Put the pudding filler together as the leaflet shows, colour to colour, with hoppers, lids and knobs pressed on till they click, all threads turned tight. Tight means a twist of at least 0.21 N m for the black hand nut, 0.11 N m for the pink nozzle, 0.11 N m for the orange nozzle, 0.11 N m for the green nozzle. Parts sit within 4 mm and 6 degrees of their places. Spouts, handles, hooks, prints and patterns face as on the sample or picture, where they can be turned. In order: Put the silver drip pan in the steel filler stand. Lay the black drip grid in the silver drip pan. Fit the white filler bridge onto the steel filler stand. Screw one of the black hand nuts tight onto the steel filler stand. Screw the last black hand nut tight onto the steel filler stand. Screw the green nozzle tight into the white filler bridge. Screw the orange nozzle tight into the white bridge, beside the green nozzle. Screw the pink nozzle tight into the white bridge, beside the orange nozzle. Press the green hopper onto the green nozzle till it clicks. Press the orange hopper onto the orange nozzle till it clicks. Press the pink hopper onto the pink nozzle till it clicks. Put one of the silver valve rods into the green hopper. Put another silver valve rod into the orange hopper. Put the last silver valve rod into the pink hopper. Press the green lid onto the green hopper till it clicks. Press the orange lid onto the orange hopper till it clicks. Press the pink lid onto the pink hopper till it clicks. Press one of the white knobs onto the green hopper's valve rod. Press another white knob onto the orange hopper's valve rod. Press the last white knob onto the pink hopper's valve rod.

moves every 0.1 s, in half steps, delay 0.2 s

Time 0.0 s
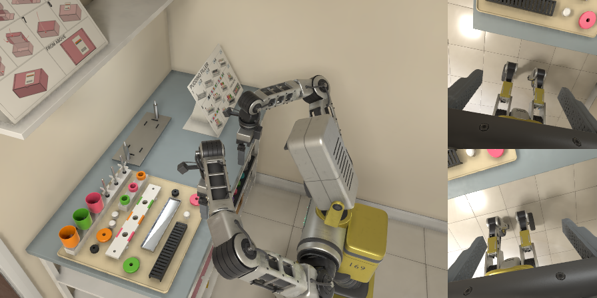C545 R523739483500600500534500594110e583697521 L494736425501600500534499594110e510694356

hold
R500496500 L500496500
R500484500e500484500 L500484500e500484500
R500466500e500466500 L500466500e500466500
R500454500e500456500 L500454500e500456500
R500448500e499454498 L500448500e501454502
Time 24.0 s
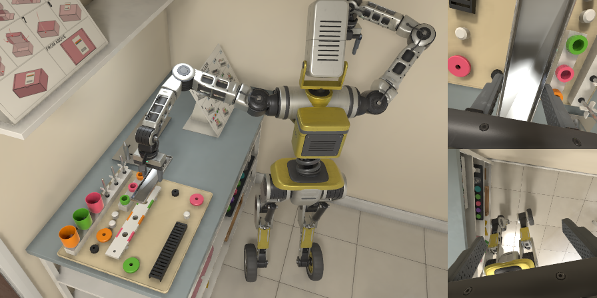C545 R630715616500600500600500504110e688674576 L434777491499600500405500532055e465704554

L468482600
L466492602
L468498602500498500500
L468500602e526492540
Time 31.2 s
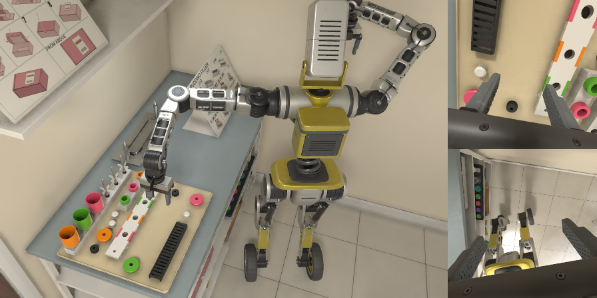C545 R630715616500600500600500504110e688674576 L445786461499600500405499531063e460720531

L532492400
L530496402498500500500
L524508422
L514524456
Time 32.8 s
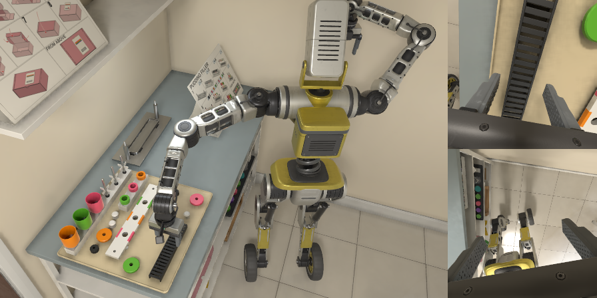C545 R630715616500600500600500504110e688674576 L456802429500600500405500532063e469732499

L500528502
L500512500
hold
hold
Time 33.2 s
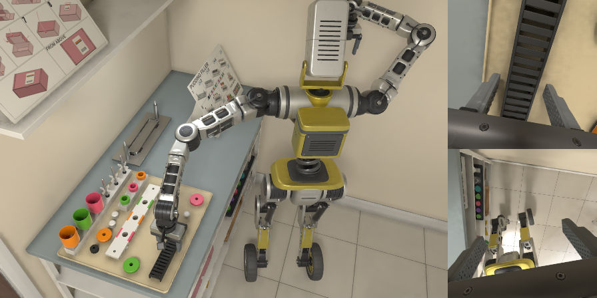C545 R630715616500600500600500504110e688674576 L456810430500600500405500532063e470736498

hold
hold
L496502492
L494506484500498500500
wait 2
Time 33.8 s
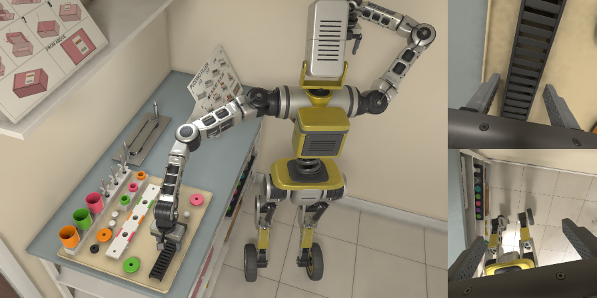C545 R630715616500600500600500504110e688674576 L455810429500600500405500532063e472737496

hold
hold
L500500500500500500460
L500500500500500500460
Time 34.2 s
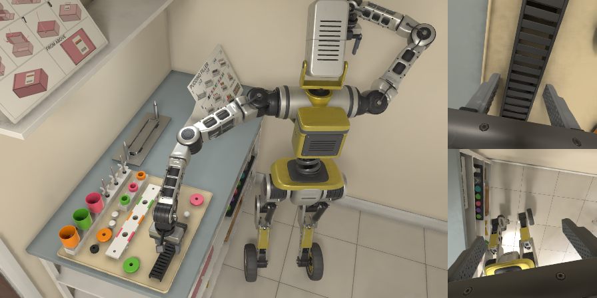C545 R630715616500600500600500504110e688674576 L455811428500600500405500531063e472737495

L500500500500500500460
L500500500500500500490
L500500500500500500490
L500500500500500500490
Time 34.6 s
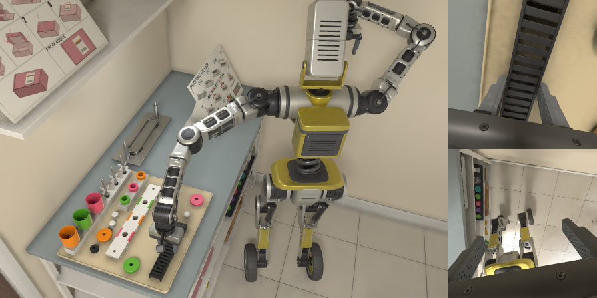C545 R630715616500600500600500504110e688674576 L455811428500600500405500531044e472737496

L500496500
L500478500
L498454502
L492432518
L488420540
L480434568
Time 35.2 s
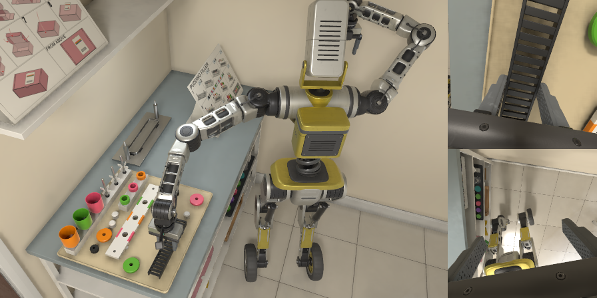C545 R630715616500600500600500504110e688674576 L454802429500600500405500531044e470733499

L474454586
L470462594
L470464596
L472464596
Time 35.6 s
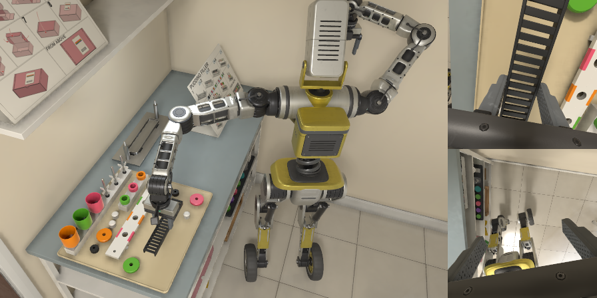C545 R630715616500600500600500504110e688674576 L450791444499600499405500531044e463727512

L472464594
L470464594502498500500
L470466594
L470464594
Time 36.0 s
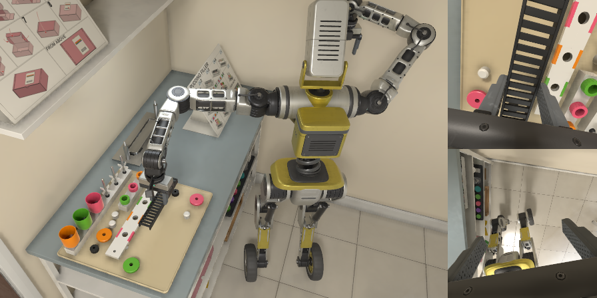C545 R630715616500600500600500504110e688673576 L443783465499600500405500531044e460719533

L470464596
L470466596
L470468596
L470474596
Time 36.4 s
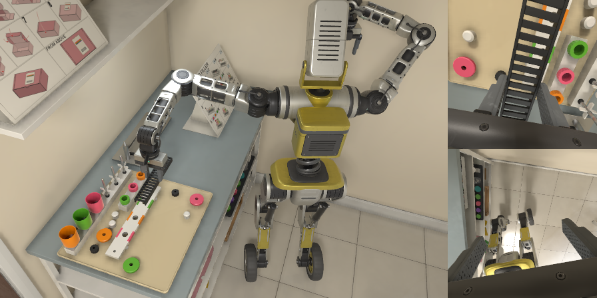C545 R630715616500600500600500504110e688673576 L436774489499600500405499531044e464711555

L468480598
L468488600
L468492600500498500500
L468496600
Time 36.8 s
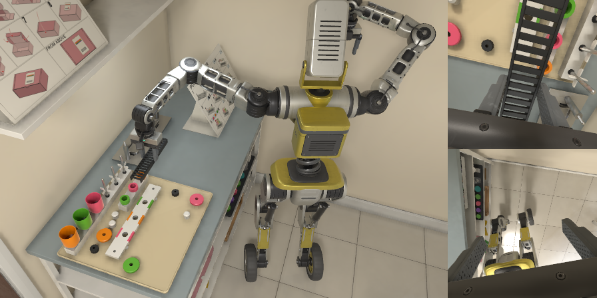C545 R630715616500600500600500504110e688673576 L430770507500600500405500531044e469708566

L468500600
L468500600
L468502600
L468504600
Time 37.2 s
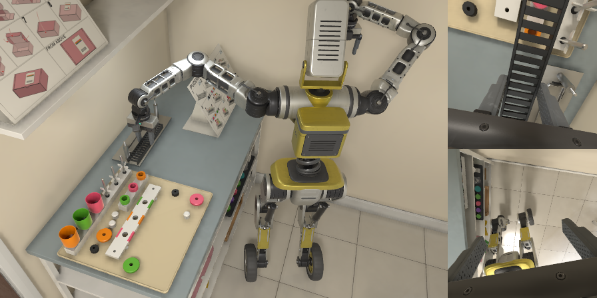C545 R630715616500600500600500504110e688674576 L423770529500600500404500530044e476708577

L468506600
L470510600
L468512600
L468514600
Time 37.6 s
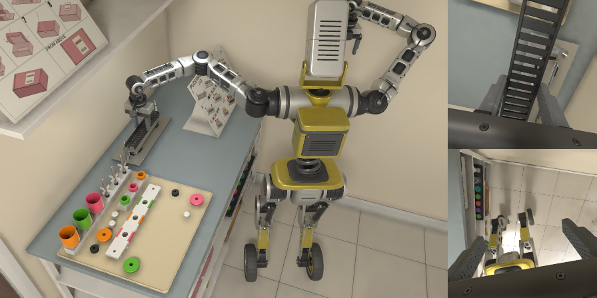C545 R630715616500600500600500504110e688674576 L416771554500600500404500530044e481711584

L470520596
L472536586e490520492
L476552572
L484568544
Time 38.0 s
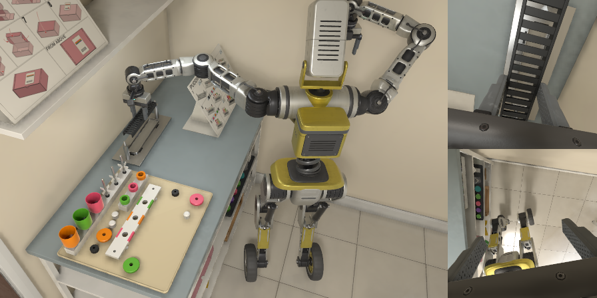C545 R630715616500600500600500504110e688674576 L410775573500600500405500530044e481714585

L494580520500498500500
L498586506
L498582500
L500566498
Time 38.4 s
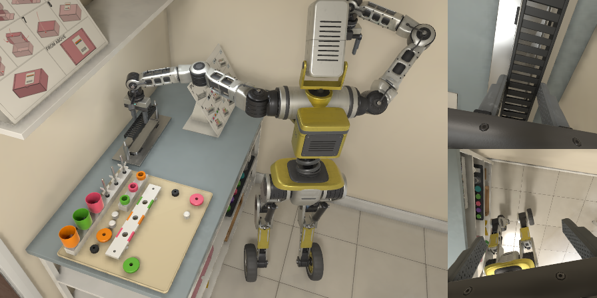C545 R630715616500600500600500504110e688674576 L407791582500600500404500529044e479723583

L500548498
L500524500
hold
hold
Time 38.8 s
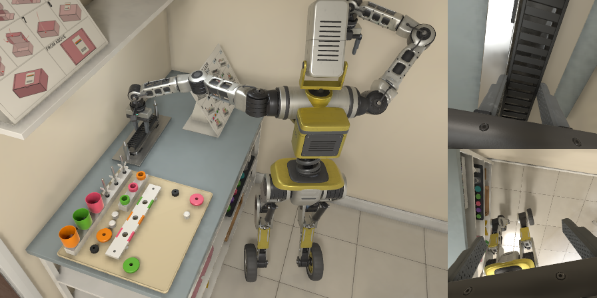C545 R630715616500600500600500504110e688674576 L407804581500600500404500529044e477732580

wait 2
L502508500
L502516500
L500520500
L500516500
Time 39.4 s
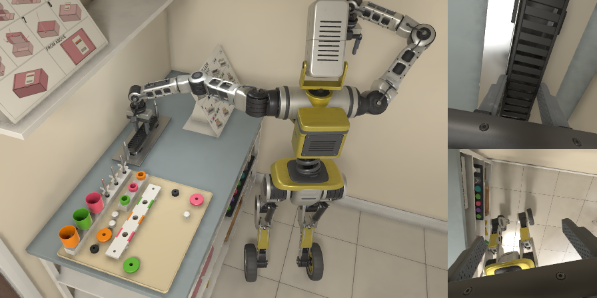C545 R630715616500600500600500504110e688674576 L407805581500600500404500529044e477733580

L500510500
Le498494498
hold
hold
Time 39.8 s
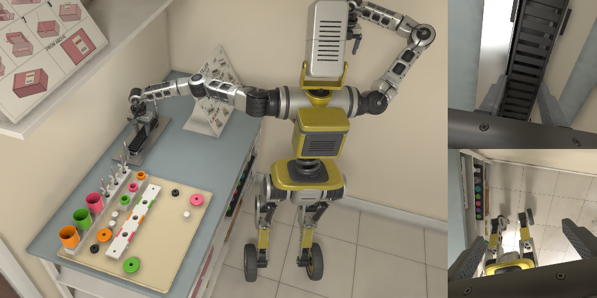C545 R630715616500600500600500504110e688674576 L407808581500600500404500529044e477734579

L500500500500500500511
hold
hold
hold
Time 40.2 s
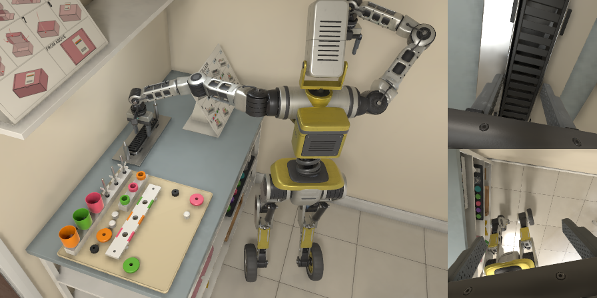C545 R630715616500600500600500504110e688674576 L407808581500600500404500529055e477734579

L500496500
L500474500
L502450496500500500519
L504430476
L504418450
